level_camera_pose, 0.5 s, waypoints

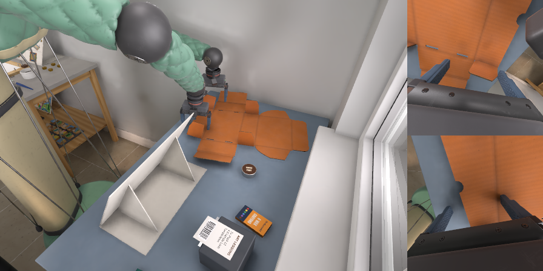R -61 683 894, -4 100 1, 97 4 -23, 110. L 27 629 1044, 0 100 0, -98 0 21, 110. Base. Camera 700, -2 64 77, 100 4 0
R485671474496600501597504477110 L507657511500600500402500521110 B500500500

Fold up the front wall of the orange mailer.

R484673474491600502597509478110 L517652508501600500402501521091
